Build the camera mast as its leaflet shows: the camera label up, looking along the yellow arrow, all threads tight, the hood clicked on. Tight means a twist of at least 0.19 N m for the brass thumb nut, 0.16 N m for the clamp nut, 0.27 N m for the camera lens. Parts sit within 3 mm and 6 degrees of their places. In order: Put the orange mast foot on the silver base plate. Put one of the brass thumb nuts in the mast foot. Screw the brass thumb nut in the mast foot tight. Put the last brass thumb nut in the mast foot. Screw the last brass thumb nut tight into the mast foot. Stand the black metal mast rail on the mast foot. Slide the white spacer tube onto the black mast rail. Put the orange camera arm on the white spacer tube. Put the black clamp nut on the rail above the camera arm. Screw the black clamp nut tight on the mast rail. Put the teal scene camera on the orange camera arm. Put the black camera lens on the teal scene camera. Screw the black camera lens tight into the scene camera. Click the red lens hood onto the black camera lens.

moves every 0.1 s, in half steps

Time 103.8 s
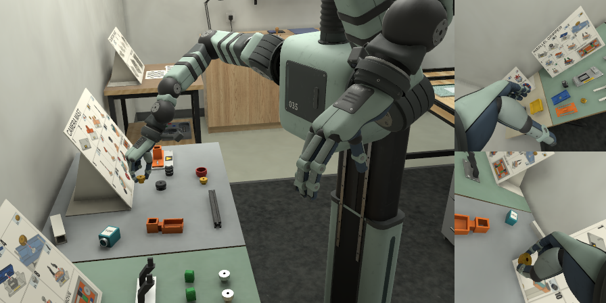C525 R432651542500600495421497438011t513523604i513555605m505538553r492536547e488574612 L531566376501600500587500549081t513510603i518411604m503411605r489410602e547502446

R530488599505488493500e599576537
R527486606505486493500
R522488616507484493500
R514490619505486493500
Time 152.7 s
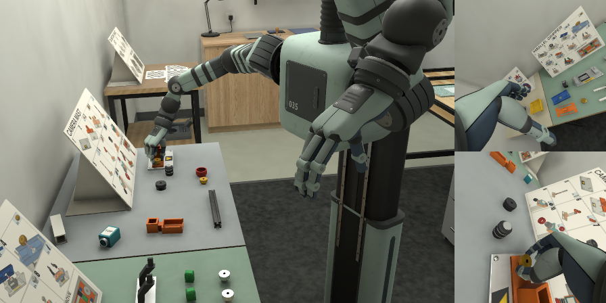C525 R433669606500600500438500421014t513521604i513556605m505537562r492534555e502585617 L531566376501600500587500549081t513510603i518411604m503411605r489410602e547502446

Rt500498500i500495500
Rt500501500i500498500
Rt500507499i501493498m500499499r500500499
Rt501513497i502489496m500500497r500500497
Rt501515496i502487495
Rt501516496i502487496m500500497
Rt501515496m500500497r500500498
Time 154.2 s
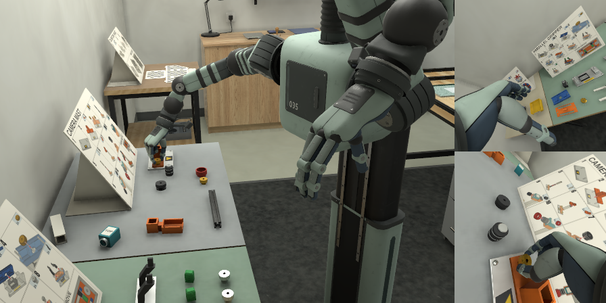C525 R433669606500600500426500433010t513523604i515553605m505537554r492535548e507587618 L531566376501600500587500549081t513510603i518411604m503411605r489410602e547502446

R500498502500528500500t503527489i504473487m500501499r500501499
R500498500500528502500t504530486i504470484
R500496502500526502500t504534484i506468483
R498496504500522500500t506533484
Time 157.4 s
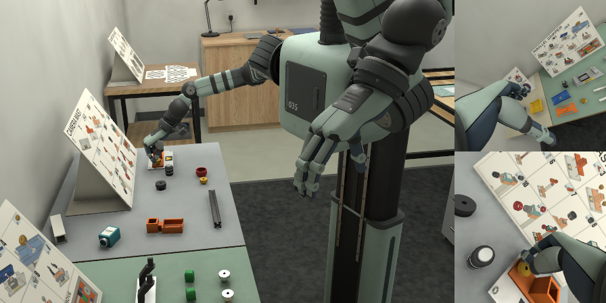C525 R431668603499600498403499476000t524544597i516540604m505538551r492537546e519596618 L531566376501600500587500549081t513510603i518411604m503411605r489410602e547502446

Rt492488504i497503502m500501498r500501498
Rt491488503i496504501m500500501r500500501
R504500502t493490503m500499503r500499503
Rm500499505r500498504
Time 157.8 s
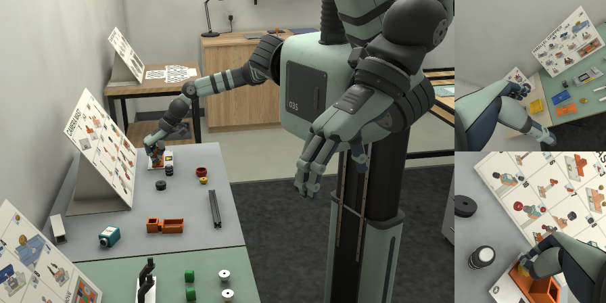C525 R431668603499600498403499476000t519534600i514543605m505538552r492536547e519596618 L531566376501600500587500549081t513510603i518411604m503411605r489410602e547502446

Rt497497501m500499505r500498504
R502498500i498501500
Rt497498501
Rm500500501
Ri498501500
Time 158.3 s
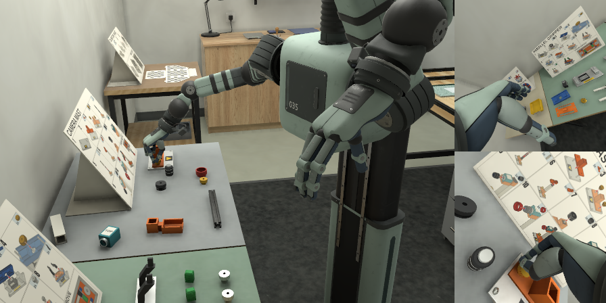C525 R431668603499600499403499476000t518533600i514542605m505537557r492535550e518596618 L531566376501600500587500549081t513510603i518411604m503411605r489410602e547502446

R502498500t497499501r500500501
hold
Ri498500500
Rt497500501
hold
Rt497496501i498504500m500500502r500500501
Rt497489501i497512502m500500504r500499503
Rt497484502i497517502m500500505r500499504
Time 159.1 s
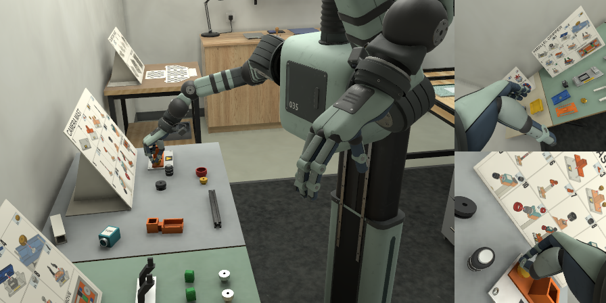C525 R430668602499600499403499476000t518533601i513547606m505537558r492535552e518596618 L531566376501600500587500549081t513510603i518411604m503411605r489410602e547502446

Rt496483502i498515501
Rt495483503r500500502
Rt494487502
Rt494491501i500502499
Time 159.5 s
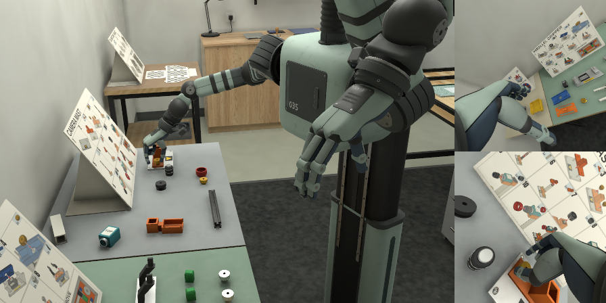C525 R431668603499600499403499476022t514515604i512561607m506537562r492534555e518596618 L531566376501600500587500549081t513510603i518411604m503411605r489410602e547502446

Rt499500501
Rt501504500
Rt502506500
hold
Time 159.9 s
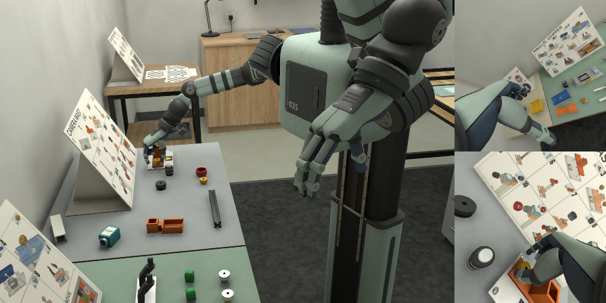C525 R431668603499600499403499476022t513515604i512562606m506537562r492534555e518596618 L531566376501600500587500549081t513510603i518411604m503411605r489410602e547502446

hold
Rt500503500
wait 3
Rt499503500
hold
hold
R512504515502500500500
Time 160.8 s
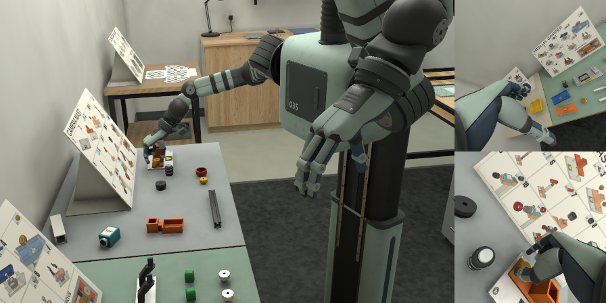C525 R431668603499600499403499476020t513517605i512562606m506537562r492534555e518596618 L531566376501600500587500549081t513510603i518411604m503411605r489410602e547502446

R520510530504500498500
R517508524
Rt500499500
hold
hold
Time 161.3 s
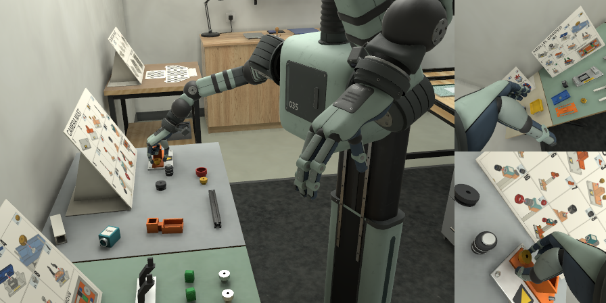C525 R433670607500600500403500476019t512518604i512562606m506537562r492534555e520595618 L531566376501600500587500549081t513510603i518411604m503411605r489410602e547502446

Rt500501500i499495500
Rt500504500i500491500
Rt500505500i500490500
Rt500505500i500495500
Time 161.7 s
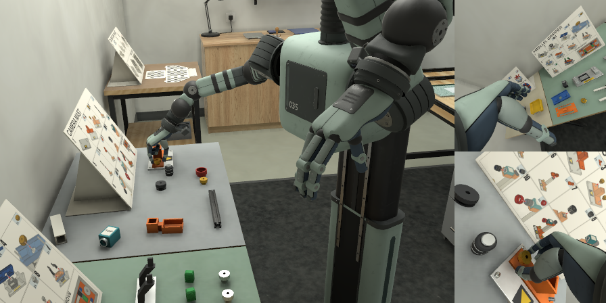C525 R433670607500600500403500476015t512520604i512558607m506537562r492534555e520595618 L531566376501600500587500549081t513510603i518411604m503411605r489410602e547502446

Rt500504500
Rt500504500
Rt500504500
Rt500504500
Rt500501500i500491499
R504500500t501505498i502483496r500500499
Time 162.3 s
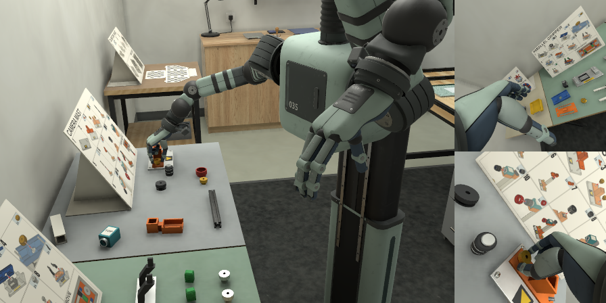C525 R433669607500600500403500476010t512526605i512559607m506537562r492534555e520595618 L531566376501600500587500549081t513510603i518411604m503411605r489410602e547502446

Rt501510496i503478494m500500497r500500497
Rt501514495i504476492
hold
Ri504478493m500500497r500500498
Rr500500498
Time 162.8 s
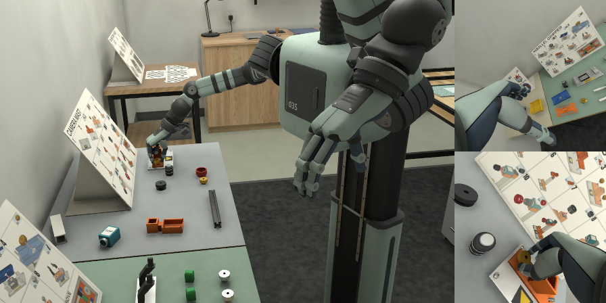C525 R433670607500600500403500476008t513526604i512556607m506537559r492534552e520595618 L531566376501600500587500549081t513510603i518411604m503411605r489410602e547502446

Rm500500497r500500498
R508498499500500500500
Rm500500498r500500498
Rt502514496i503477492m500500498
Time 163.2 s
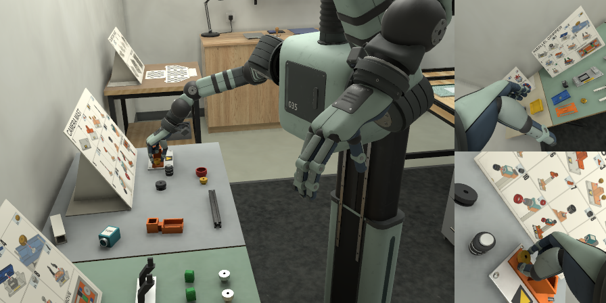C525 R433670607500600500403500476008t513526604i513556607m506537556r492534550e520595618 L531566376501600500587500549081t513510603i518411604m503411605r489410602e547502446

R505498493500504500500t503524490i505468485m500500498r500501498
R503496490500510500500t505533483i508460477m500500498
R503496490500514500500r500501499
R503496490500520500500t506534483r500501499
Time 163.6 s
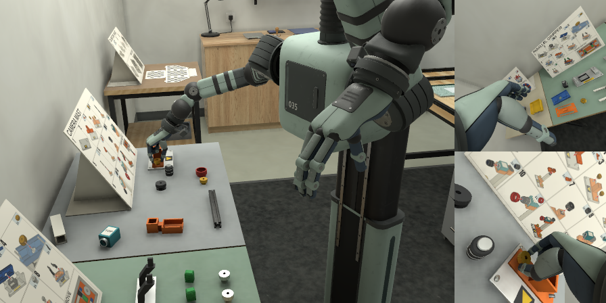C525 R432670607500600501401500485007t511526604i512554607m506537554r492535548e521596618 L531566377501600499587500549081t513510603i518411604m503411605r489410602e547502446

R503494490500524500500m500501499
R503494492498526500500t508534482i508462478e507518493
R503496494498526500500e507520491
R503496494500526500500
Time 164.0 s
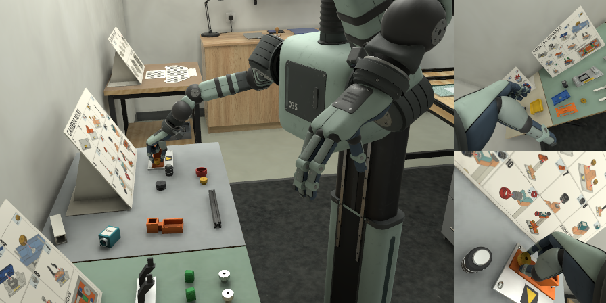C525 R432670607500600500400500505007t507526604i513554606m506538553r492536548e523599617 L531566376501600500587500549081t513510603i518411604m503411605r489410602e547502446

R503496494500524500500
R503494494500520500500t513534483r500501499
R503494494500518500500
R503494494500516502500t515534482
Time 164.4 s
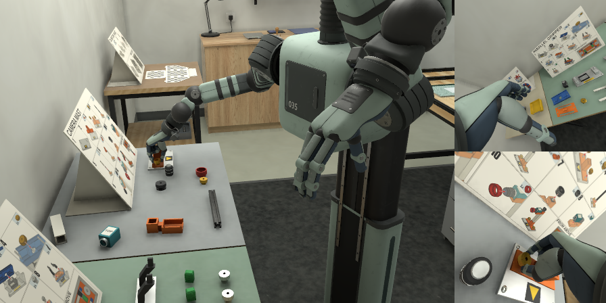C525 R432670606500600501402500520007t505527603i514554606m506538553r492537547e523601616 L531566376501600500587500549081t513510603i518411604m503411605r489410602e547502446

R503494494500516502500
R503494494498518500500t517534482i507463479
R503494494498514500500
R503494494500510500500e497510494
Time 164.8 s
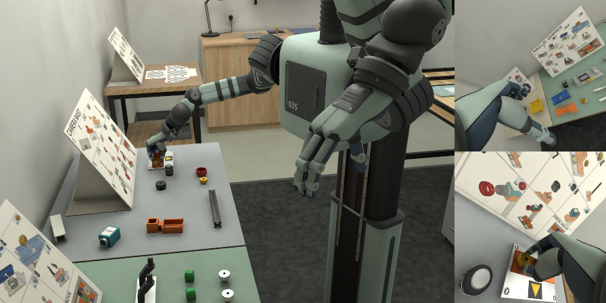C525 R432670606500600500405500530006t505527603i514554606m506538553r492537547e523602615 L531566376501600500587500549081t513510603i518411604m503411605r489410602e547502446

R503494494500508500500t519534482
R503496494500506500500
R503494494500506500500
R503494494500506500500t520534481
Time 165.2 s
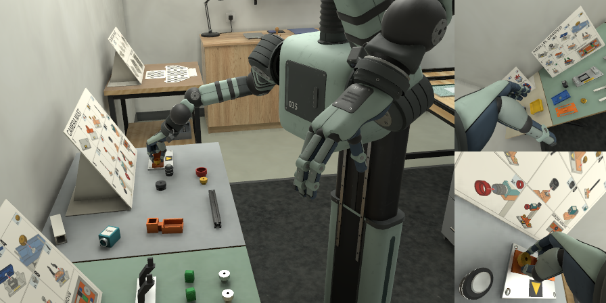C525 R432670606500600501406500534007t505527603i514554606m506538553r492537547e523603614 L531566376501600500587500549081t513510603i518411604m503411605r489410602e547502446

R501496494500506500500
R503494494500506500500t521534481i508463480
R501494492498506500500i509464481r500500501
R499496490496506500500
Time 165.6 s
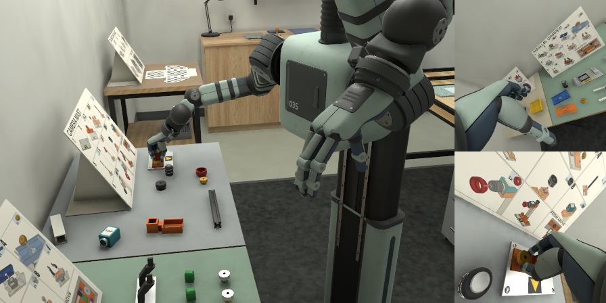C525 R433669607500600502408500538005t508528603i512554606m506538553r491536546e522604614 L531566377501600500587500549081t513510603i518411604m503411605r489410602e547502446

R502498498500500500500
hold
hold
hold
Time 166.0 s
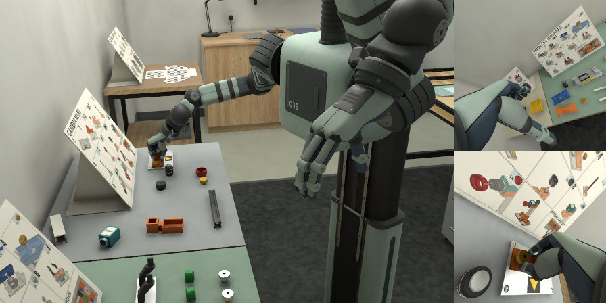C525 R433669607501600504407499537005t510528603i513553606m506538553r491536545e522603615 L531566376501600500587500549081t513510603i518411604m503411605r489410602e547502446

hold
R502498500500500500500
hold
hold
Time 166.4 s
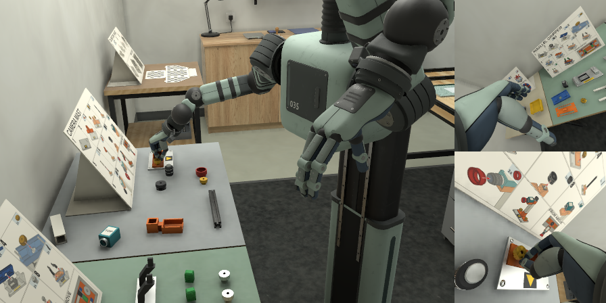C525 R435669609502600507407499538000t517533602i516536601m506538553r491536546e523602615 L532566376500600500587500549081t513510603i518411604m503411605r489410602e547502446

Rt502527485i506474483
Ri505481487
hold
Rt499528484i504481486
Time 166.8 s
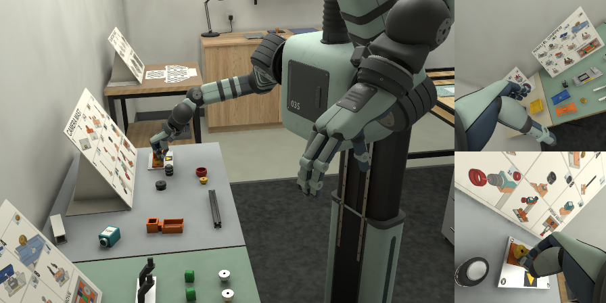C525 R435669609501600506407499538000t520532603i516534601m506538553r492536547e523603615 L532566376500600499587500549081t513510603i518411604m503411605r489410602e547502446

Rt498524488i503486490m500499501r500500501
Rt495507496i499504500m500499504r500498503
Rt494488501i497524505m500500506r500498505
Rt493482501i496531505m499499509r500498508
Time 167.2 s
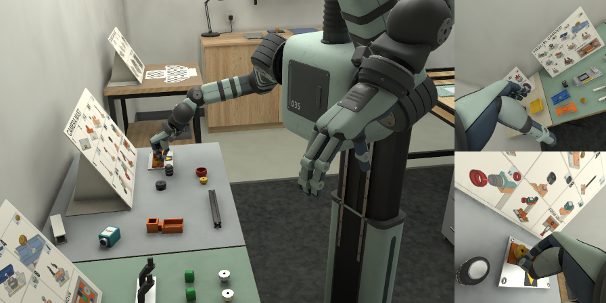C525 R436669609501600505407499538000t519527603i516536600m506537557r492534549e523603615 L533566376500600500587500549081t513510603i518411604m503411605r489410602e547502446

Ri496531506r500500507
Rt497490501i496533506r500500506
Rt499497500i496536505m500500501r500501505
Rt499500500i496539504
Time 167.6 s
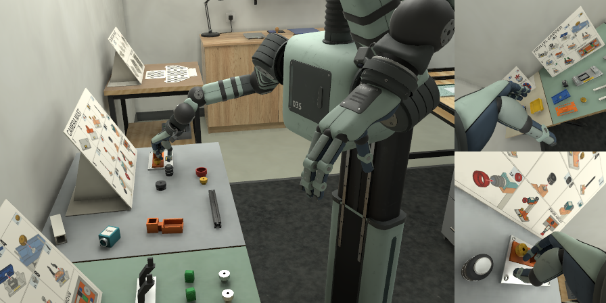C525 R437669608502600505407499538012t514514604i515541601m505537563r492533556e523603615 L533566376500600500587500549081t513510603i518411604m503411605r489410602e547502446

Rt499501500i496543503r499501503
Rt499501500i496547502
Ri497549501
Rt500501500i497549501
Ri498549501
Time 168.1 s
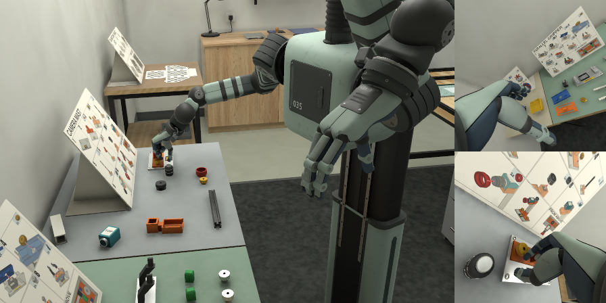C525 R437669608502600505407500538012t513515604i514544601m505537563r491534558e524603615 L533566376500600500587500549081t513510603i518411604m503411605r489410602e547502446

Rt500501500i498550500
Rr501500498
Ri499548498
Ri500499500
